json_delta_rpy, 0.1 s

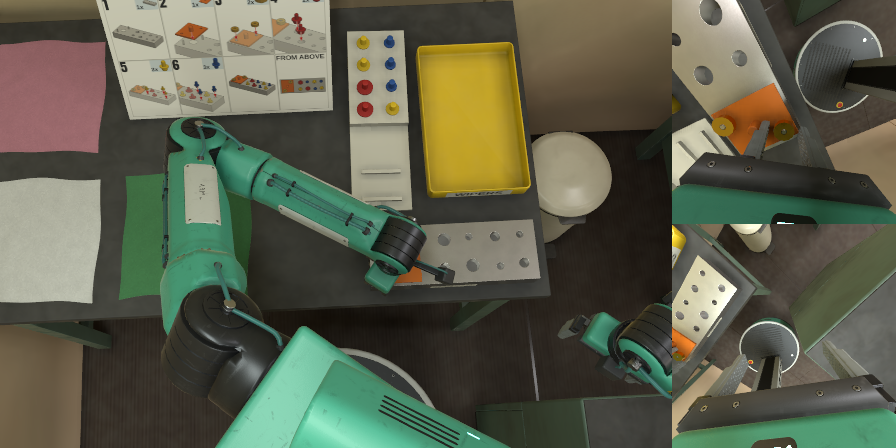R 398 -215 1094, 0 0 -100, 0 -100 0, 110. L 354 135 923, -1 0 -100, -100 -2 1, 42. Base. Camera 88 72 2221, 21 15 -97, 57 -82 0

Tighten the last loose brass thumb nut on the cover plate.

{"left": {"position": {"x": -0.3, "y": 0.0, "z": -0.7}, "grip": 0.33}}
